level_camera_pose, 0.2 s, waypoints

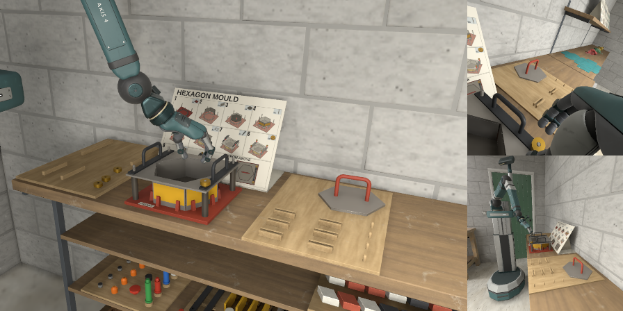R -92 369 982, 7 93 35, 99 -1 -17, 36, tips 15 21 125, 21 73 126, 4 72 125. Base. Camera 553, 1 35 94, 100 -3 0
R477592496507593535599499483036t500500500i500500500m500500500 B500500500

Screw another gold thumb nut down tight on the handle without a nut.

R466592502504595532600499493036
